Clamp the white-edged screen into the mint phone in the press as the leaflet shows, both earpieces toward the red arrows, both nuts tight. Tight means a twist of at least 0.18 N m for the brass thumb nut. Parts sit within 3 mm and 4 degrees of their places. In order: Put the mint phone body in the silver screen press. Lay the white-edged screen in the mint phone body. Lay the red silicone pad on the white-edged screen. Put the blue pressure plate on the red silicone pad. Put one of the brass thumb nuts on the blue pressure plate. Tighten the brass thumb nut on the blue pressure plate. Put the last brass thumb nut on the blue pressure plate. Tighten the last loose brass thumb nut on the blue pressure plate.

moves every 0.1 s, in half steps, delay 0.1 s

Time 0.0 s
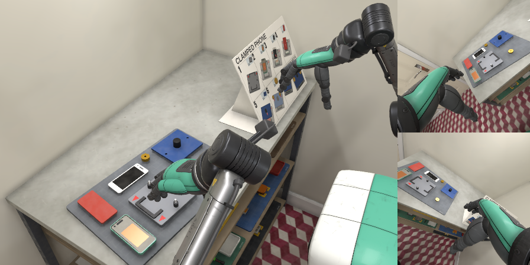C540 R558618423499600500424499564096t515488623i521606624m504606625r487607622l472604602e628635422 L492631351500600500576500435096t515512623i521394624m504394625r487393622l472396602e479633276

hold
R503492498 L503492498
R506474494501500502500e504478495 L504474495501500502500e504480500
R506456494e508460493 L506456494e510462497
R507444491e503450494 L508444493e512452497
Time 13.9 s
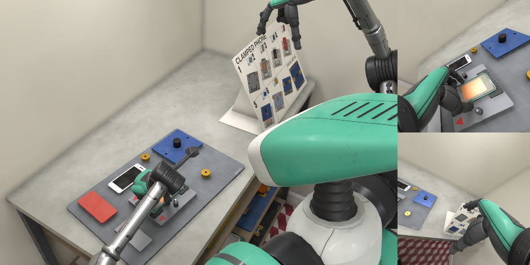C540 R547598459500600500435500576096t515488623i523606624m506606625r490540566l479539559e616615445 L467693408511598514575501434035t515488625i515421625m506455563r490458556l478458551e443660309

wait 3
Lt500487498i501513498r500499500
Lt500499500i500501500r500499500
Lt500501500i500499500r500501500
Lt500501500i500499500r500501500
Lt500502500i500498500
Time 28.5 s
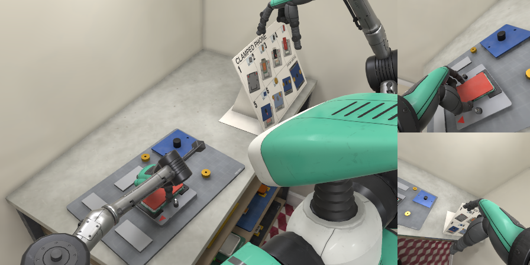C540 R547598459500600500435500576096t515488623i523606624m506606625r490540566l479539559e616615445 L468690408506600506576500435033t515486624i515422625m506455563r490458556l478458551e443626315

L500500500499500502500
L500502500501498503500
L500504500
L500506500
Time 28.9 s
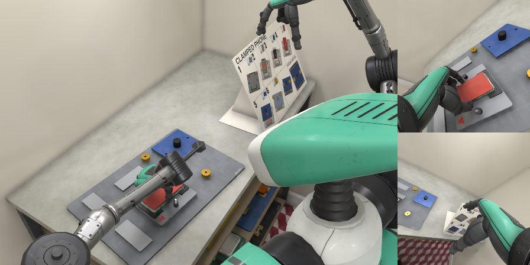C540 R547598459500600500435500576096t515488623i523606624m506606625r490540566l479539559e616615445 L468691408505600507576501435033t515486624i515422625m506455563r490458556l478458551e443626315

L500504500
L500502500t500493499i500507499r500499500
Lt500498500i500502500
Lt500501500i500499500r500501500
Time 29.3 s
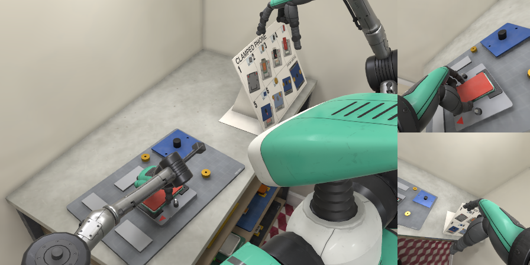C540 R547598459500600500435500576096t515488623i523606624m506606625r490540566l479539559e616615445 L468692408505600507576501435033t515486624i515422625m506455563r490458556l478458551e443626315

Lt500501500i500499500r500501500
Lt500502500i500498500
L500500500t500502500i500498500
Lt500503500i500497500
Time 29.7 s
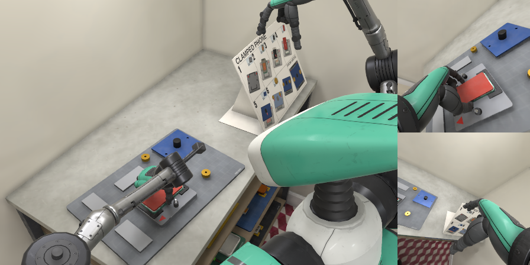C540 R547598459500600500435500576096t515488623i523606624m506606625r490540566l479539559e616615445 L468692408505600507576501435036t515488624i515419625m506455563r490458556l478458551e443626315

R498500499t500503501i500494501m500497500 L500498500t500502500i500497500m500501502r500500502l500501501
R492508502500502500500t500508501i500489501m500492500 L501488498499500502500m500501506r500500504l500502504
R482520502500506500500t500512501i501486501m500488500e508498495 L500474500496500502500m500500507r500501503l500501503
R466538504500510500500t500512500i501488500m500488500e512494493 L497454501492502505500m500500506r500501506l501501505e508472503
R452556504500514500500t500511500i500489500m500488500e503500499 L491438499491506506500m500500506l501501504e509466497
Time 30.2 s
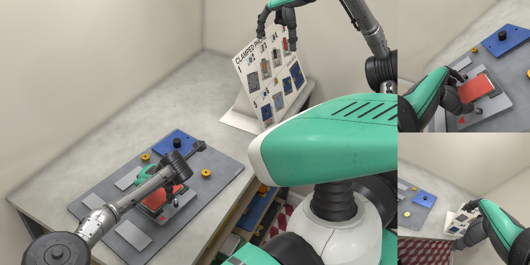C540 R545600459500600500436500577086t515496624i523594626m506598625r490540566l479539559e617615445 L468689408504600505576500435039t515491624i515416625m506456568r490459560l478460554e444625316

R436572506500518500500t500512500i500489500m500488500e486508507 L464440493494522506500r500500504l501501504e501482462
R425584508500520500500t500514500i500488500m500488500 L433458485495540504500r500500502
R416588507502522501500t500512500i500490500m500488500 L406472479496556502500m500500501r500500502
R417588506502522501500t500509500i500495500m500495500 L394482476498564499500l500500501
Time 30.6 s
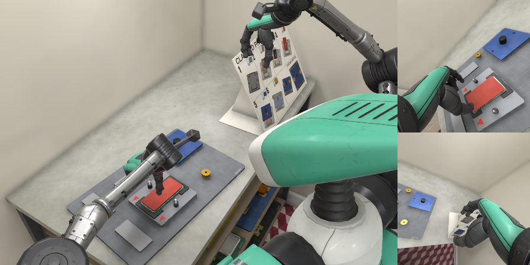C540 R530617461500600500448500586051t515513624i524578626m506581625r490540566l479539559e612617447 L458677406500600500561500420039t515491624i515416625m506456574r490460565l479461559e444624303

R420588505500522500500t500502500i500497500m500495500 L401488476500562500500
R422588506499522502500t500502500m500496500 L417490481502552501500
R422590509501522503500t500502500i500497500m500497500 L441492488502536501500e501512479
R421590511502522501500t501512498i499494499m500494499r500500497l500500498 L465496491502522501500e501502491
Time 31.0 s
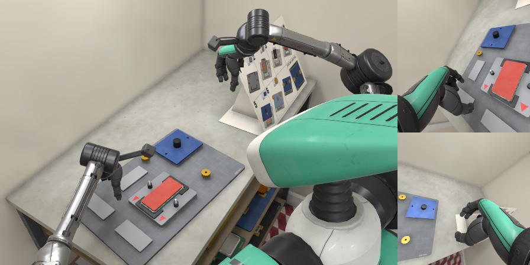C540 R514634462500600500461500592041t515518624i524573626m506575625r490540566l479539559e602619449 L440675401500600499527499404039t515491624i515416625m506456574r490460566l479461560e444630294

R422588509502522501500t500502500i500499500m500499500r500500499l500500501 L486498496
R422588506502522501500t500498500i500502500m500501500r500500501l500500501 L495500497
R421590508502522501500
R421588508502522501500i500502500r500500501
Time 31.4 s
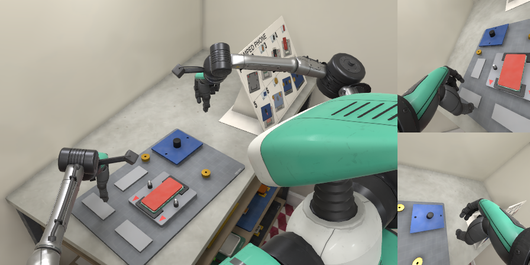C540 R497654463500600500477500597034t515523624i524571625m506572625r490540565l479539559e586623450 L435675400500600500517500401039t515491624i515416625m506456574r490460566l479461560e444630292

R426584507502520501500
R435578508502518501500
R453570505501514503500
R472558503501508503500
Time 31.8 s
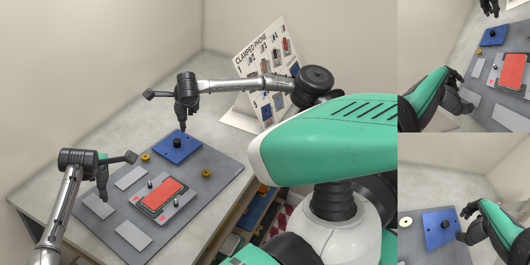C540 R481672465500600500492500600038t515520624i524573625m506574625r490540566l479539560e568629446 L435675400500600500517500402039t515491624i515416625m506456574r490460566l479461560e444630292

R487544501500504500500
R494528501
R499514502
R500504500
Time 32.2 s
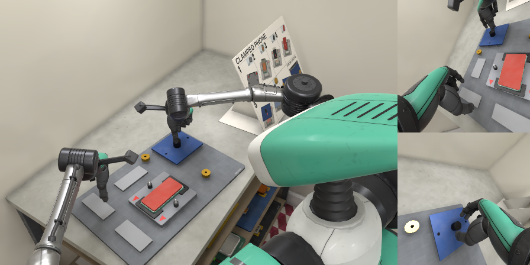C540 R477683465500600500496500600038t515520624i524573625m506574625r490540566l479539560e563634444 L435675400500600500517500402039t515491624i515416625m506456574r490460566l479461560e444630292

hold
hold
R503506499
R502514501
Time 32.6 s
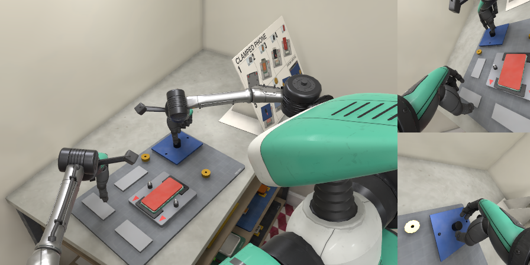C540 R477684465500600500496500600038t515520624i524573625m506574625r490540566l479539560e563634444 L435675400500600500517500402039t515491624i515416625m506456574r490460566l479461560e444630292

R502520501
R501524498t500502500i500497500m500497500
R501522498t500503500i500498500m500498500r500500499
R500514500t500509499i500496499m500496499r500500497l500500498
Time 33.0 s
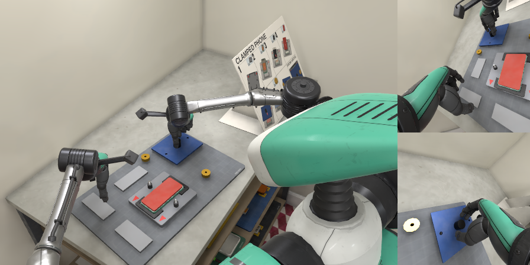C540 R477688465500600500496500600036t515521624i524572625m506572625r490540566l479539560e564636445 L435675400500600500517500402039t515491624i515416625m506456574r490460566l479461560e444630292

R500506500t500504500i500496500m500496500r500501500l501500500
Rt500507500i500496500m500491500r500500501
Rt500502501i500497501m500496501l500500501
Rt500503500i500496500m500495500
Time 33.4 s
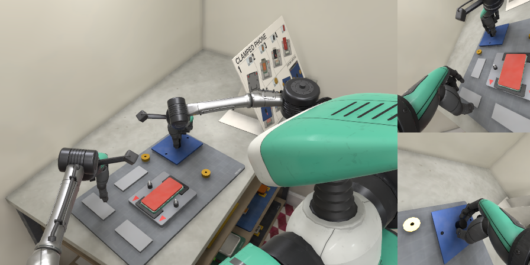C540 R477690465500600500496500600024t515528624i524567625m506565625r490540566l479539560e563637445 L435675400500600500517500402039t515491624i515416625m506456574r490460566l479461560e444630292

Rt500497500i500495500m501500500
Rt500505499i500498499m500497499r500500499
Rt501511497i499496499m500495498r500500497l501500497
hold
R500488500t501512497i499495499m500494498r500500497
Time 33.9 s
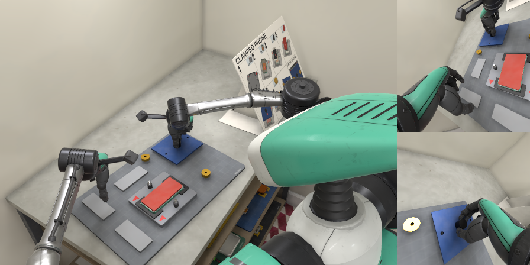C540 R477690465500600500496500600020t515529624i524564625m506564625r490540565l479539559e563637445 L435675400500600500517500402039t515491624i515416625m506456574r490460566l479461560e444630292

R500474500t501512497i499495498m500493497r500500497l501500497
R501448498t501513497i499494498
R501428491500494500500t501515496i499493498m499492497r500500497
R495432461500468500500t501517495i499493498m499491497r500500497l500500498
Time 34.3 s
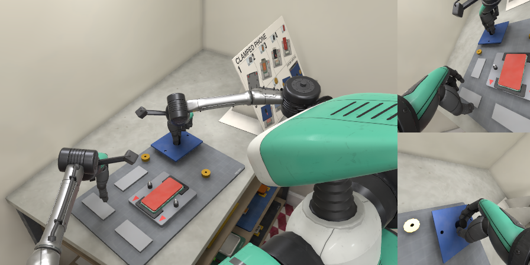C540 R477685465500600500496500600019t516530624i523563625m506564625r490540561l479539555e564635444 L435675400500600500517500402039t515491624i515416625m506456574r490460566l479461560e444630292

R489450426500438500500t501517494i499492497m500491496l500500498
R484472396500414500500t501518494i499490497m500489496r500501498l500501498
R482488381500400500500t500518494r500501498
R482498374500396500500
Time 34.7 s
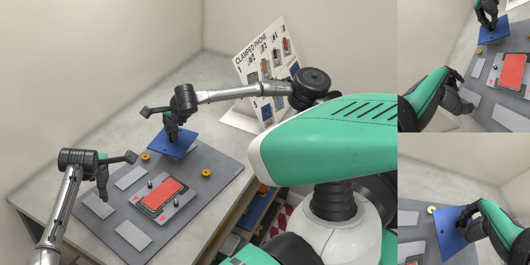C540 R474674448500600501448499585018t516530624i524563625m506563625r490540558l479540553e571630447 L435675400500600500517500402039t515491624i515416625m506456574r490460566l479461560e444630292

R481500375499396502500r499501499l500501499
R482500381497400501500
R483500394497410501500
R487510417499430502500r500502499l500501499
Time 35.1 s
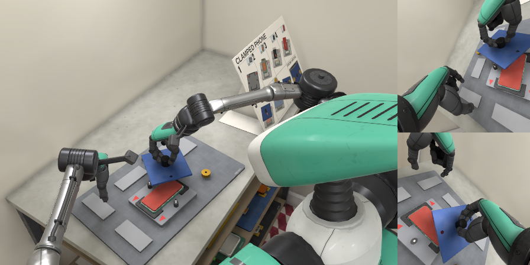C540 R471674425499600501406499535018t515530624i524563625m506563625r490541557l479541552e573633448 L435675400500600500517500402039t515491624i515416625m506456574r490460566l479461560e444630292

R491522444499452502500
R496530469498474499500
R499526487498490499500
R499514497
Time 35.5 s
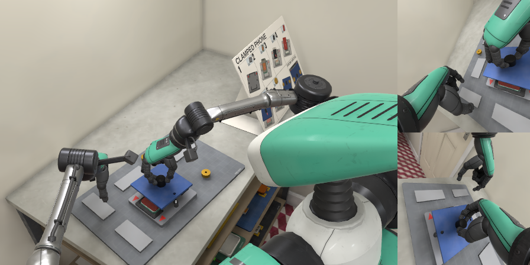C540 R469678412499600501400499498018t515530624i524563625m506563625r490543556l478542551e571637448 L435675400500600500517500402039t515491624i515416625m506456574r490460566l479461560e444630292

R500504500499500502500
hold
hold
R503500499502498501500
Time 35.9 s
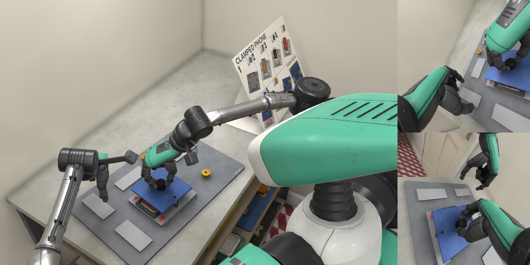C540 R469680411499600500400499497018t515530624i524563625m506563625r490543556l478542551e571638448 L435675400500600500517500402039t515491624i515416625m506456574r490460566l479461560e444630292

R503502499502494504500
R503504499502496504500
R503506499
R501506498
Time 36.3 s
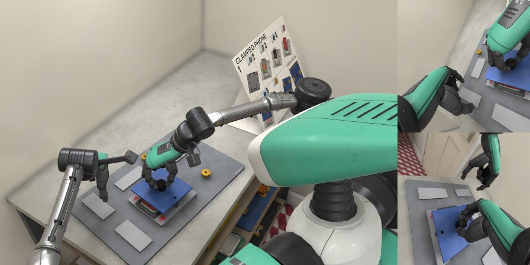C540 R470681412497600502400497494018t515530624i524563625m506563625r490543556l478542551e572639449 L435675400500600500517500402039t515491624i515416625m506456574r490460566l479461560e444630292

R500506500
R500506500
R500506500
R501504498
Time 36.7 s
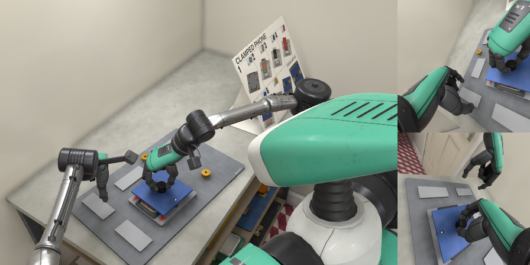C540 R470683412497600502400497494018t515530624i524563625m506563625r490543556l478542551e572640449 L435675400500600500517500402039t515491624i515416625m506456574r490460566l479461560e444630292

R501502498
hold
hold
hold
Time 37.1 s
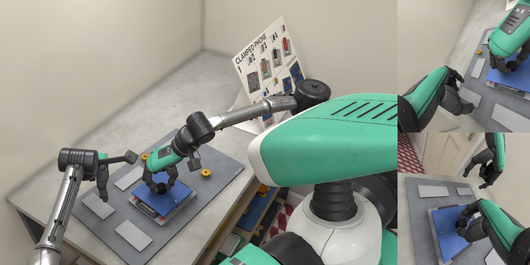C540 R470684411497600502400497494018t515530624i524563625m506563625r490543556l478542551e572640449 L435675400500600500517500402039t515491624i515416625m506456574r490460566l479461560e444630292

Li500499500m500500501
Lt500505501i502493501m499499512
Lt500512501i505486501m498490532
Lt500518499i506485499m499461546
Lt500516498i506487498m501441537
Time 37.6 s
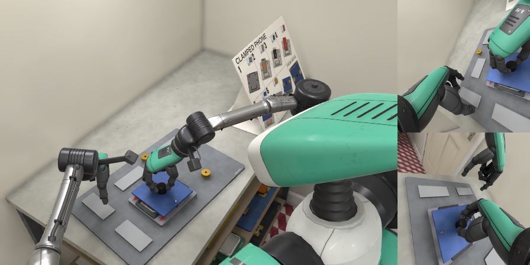C540 R470684411497600502400497494018t515530624i524563625m506563625r490543556l478542551e572640449 L435675400500600500517500402056t515499625i518405627m505452598r490460566l479461560e444630292

Li504491498m502456517
Lm502475502
Lm500490499
hold
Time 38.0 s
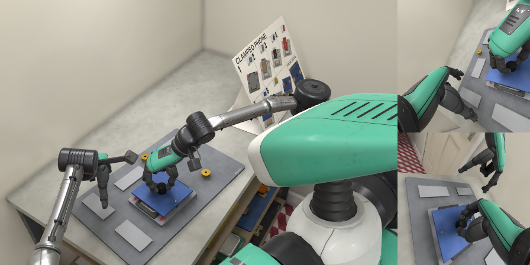C540 R470684411497600502400497494018t515530624i524563625m506563625r490543556l478542551e572640449 L435675400500600500517500402096t515512623i523394624m506397625r490460566l479461560e444630292

R500500500t500509498i499496499m500494498 Lt500495501i501506501m500508500
Rt500499500i500499500m500499500 Lt500489501i500511501m500512500
Ri500501500m500501500 Lt500486501i500512501m500512500
Rt500499500i500502500m500502500 Lt500487500i500508499m500511500
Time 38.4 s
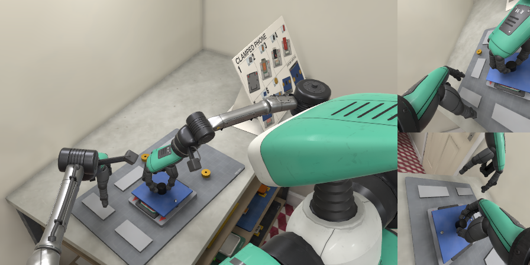C540 R469684411497600502400497494020t515529624i524563625m506564626r490543556l478542551e572640449 L435675400500600500517500402085t515504624i523404627m506405625r490460566l479461560e444630292

Rt500499500i500502500m500502500 Lt500488500i500508499m500512500
Rt500498500i500503500m500503500 Lt500487500i500510500m500512500
R501492498t500494500i500505500m500506500r500500503l500499503 Lt500487500i500512500m500512500
R500482500t500495500i500505500r500499504 Lt500489500i500512500m500505500
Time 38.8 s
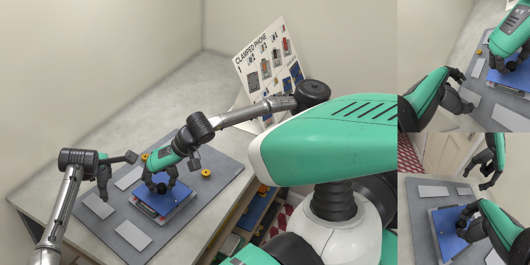C540 R470684411497600502400497494025t515527624i524566625m506567626r490543556l478542551e572640449 L435675400500600500517500402056t515488624i523415626m506419625r490460566l479461560e444630292

R502464501499500497500r500497505l501498506e503476499 Lt500498500i500510500m500505500
R505444503i500502500m500501499r500498505l500499503 Lt500498500i500505500m500504500
R518434509499502497500r500500504l500500503 Lt500501500i500501500m500501500
R539434521498506499500r500501503l500500502 Lt500494499i500502499m500503499r500500499l500500499
